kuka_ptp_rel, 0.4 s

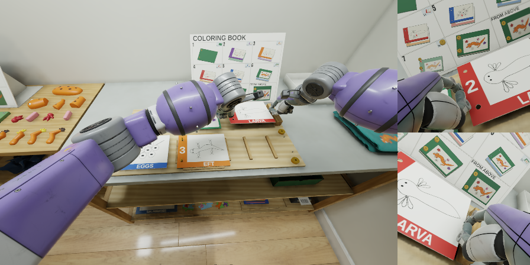R joints 99 64 -76 95 59 -66 42, 567 -344 60, -15 -4 -99, 98 -13 -15, 0, tips 33 78 95, 28 110 121, 5 40 64, -10 38 59. L joints 95 0 -73 77 35 -82 79, 568 -141 54, -10 -20 -97, -99 -8 12, 0, tips 33 -78 95, 28 -110 121, 5 -40 64, -10 -38 59. Torso joints 382. Base. Head -3 49. Camera 179 -5 458, 65 -4 -76, -6 -100 0

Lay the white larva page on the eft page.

R: PTP_REL {A1 0.11, A2 1.31, A3 -1.77, A4 13.94, A5 -4.55, A6 -5.42, A7 12.42}
L: PTP_REL {A1 -3.44, A2 11.04, A3 0.78, A4 18.80, A5 -0.23, A6 -6.17, A7 3.81}
